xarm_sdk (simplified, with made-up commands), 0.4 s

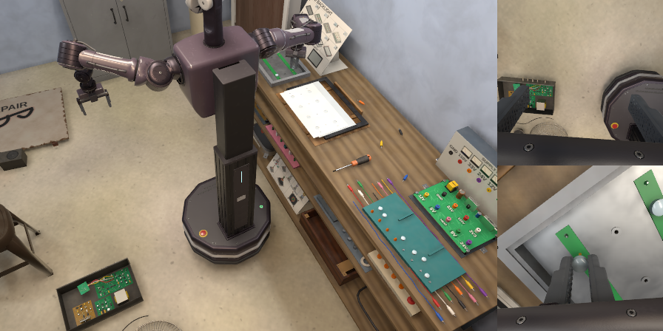R 366 -628 810, 0 0 -100, 55 83 0, 17. L 439 455 897, 0 0 -100, 0 -100 0, 110. Base. Camera -1108 519 2223, 53 -32 -78, -49 -87 2
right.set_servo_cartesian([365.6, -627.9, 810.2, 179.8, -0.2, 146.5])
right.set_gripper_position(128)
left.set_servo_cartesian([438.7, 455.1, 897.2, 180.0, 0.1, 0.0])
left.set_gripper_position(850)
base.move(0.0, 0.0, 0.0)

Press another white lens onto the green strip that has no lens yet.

right.set_servo_cartesian([365.8, -628.2, 786.5, 179.8, -0.1, 146.5])
right.set_gripper_position(66)
left.set_servo_cartesian([438.9, 454.7, 897.3, 180.0, 0.1, 0.0])
base.move(-0.2, -0.1, 0.0)
